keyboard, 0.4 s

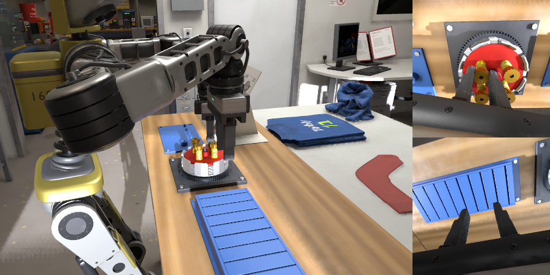R 34 266 597, 0 100 1, -23 -1 97, 40. L 6 362 901, 0 100 0, -2 0 -100, 23. Base. Camera 468, -1 37 93, 100 2 0

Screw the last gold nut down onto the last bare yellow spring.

L> e48 x23
